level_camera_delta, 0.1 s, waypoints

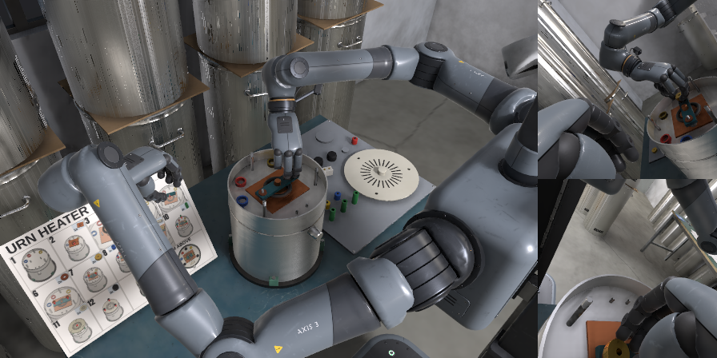R 52 722 764, 0 100 -1, 8 -1 -100, 21, tips 16 27 123, 25 64 124, 6 63 124, -13 40 65. L -197 619 598, 18 94 30, -49 35 -80, 20, tips 17 -29 123, 25 -65 125, 6 -65 124, -14 -66 121. Base. Camera 991, 0 70 71, 100 0 0

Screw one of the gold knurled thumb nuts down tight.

R501500499500501499485t501507499i500499500m500500499r500500497 L501499500500499500501t500501500i500500500m500500500r500500500 B500500500
